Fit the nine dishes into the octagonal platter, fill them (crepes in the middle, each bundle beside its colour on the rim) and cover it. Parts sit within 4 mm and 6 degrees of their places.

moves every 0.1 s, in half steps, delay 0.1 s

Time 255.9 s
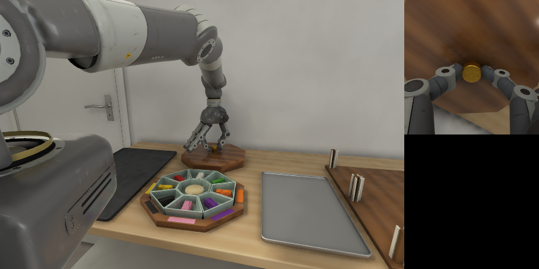C516 R512578480500600500408500461025t500475676i530619662m500523678r470614666e493481387

R501478498i500492506r500495503
R499454489t500527488i500492505m500457478r500496503
R493436478i500494504r500497502
R489440456500498500500i500494504
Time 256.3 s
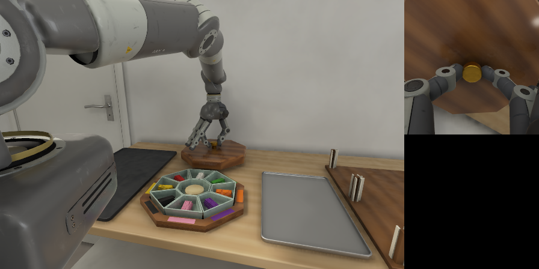C516 R511569478500600500408500461024t500476675i530609669m500523678r470608671e495473384

R484458436i500492505e539422444
R481474423i500494503
R480482418499498502500i500497502r500499500
R478488418i500498501r500499501
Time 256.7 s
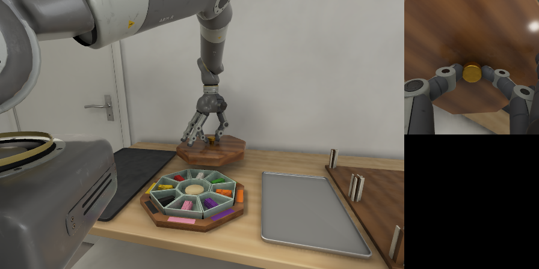C516 R507563462500600501408501460024t500476675i530602673m500523678r470608670e503455370

R478494418498498501500i500496502r500498501
R478496418498498501500i500498501r500496502
R478496418498496499500i500498500r500498501e514456446
R478496418i500498500r500497501e512460447
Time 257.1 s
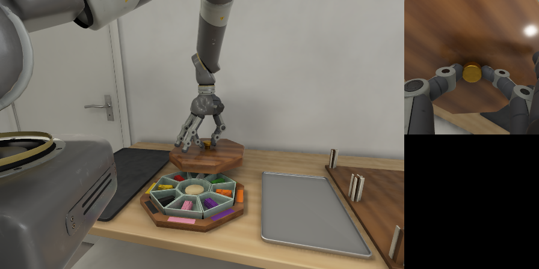C516 R502562444501600501409501458024t500476675i530600674m500523678r470604672e506443358

R478498418499498502500i500498501r500496502e507458450
R477498420i500496502e502460451
R477498420499498502500r500495502
R478500418
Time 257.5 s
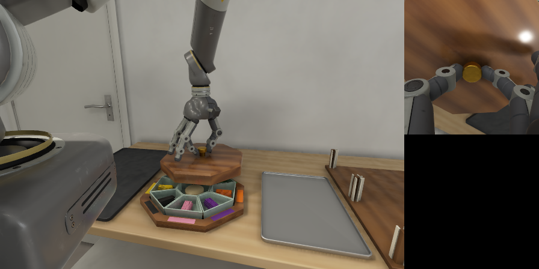C516 R497562426500600501410501457024t500476675i530596676m500523678r470600674e507434346

R480500418498498501500
R481502421r500497501
R481504429498498499500
R486504449
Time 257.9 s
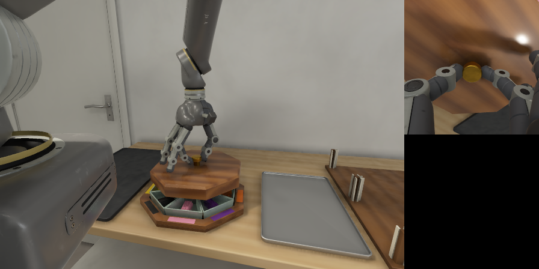C516 R493563408500600501410501456024t500476675i530595676m500523678r470596676e504426337

R492504473
R497504489
hold
hold
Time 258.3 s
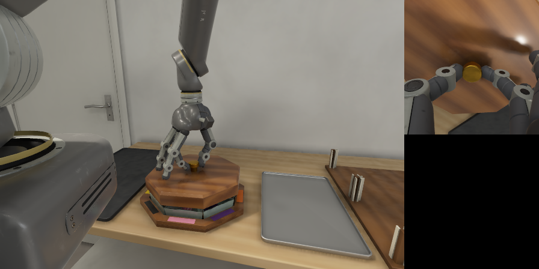C516 R492564404500600500410500455024t500476675i530595676m500523678r470595676e503425336

hold
R499502502
R500506500
R500512500
R500516500500498500500
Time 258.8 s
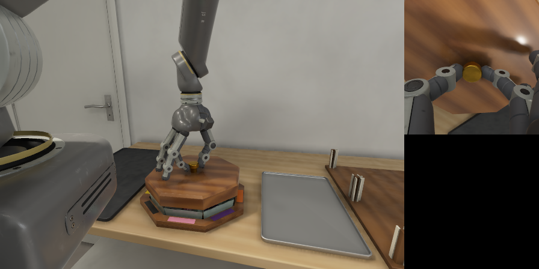C516 R492566405500600500411500455024t500476675i530595676m500523678r470595676e504426337

R502520501e515516506
R500520500e515516506
R500518500e506512508
R500516500e504508509
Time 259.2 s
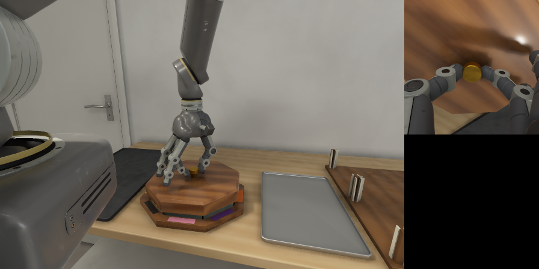C516 R492570405500600500411500455024t500476675i530595676m500523678r470595676e507429339

R500510500e502506507
R500504500e501502502
hold
hold
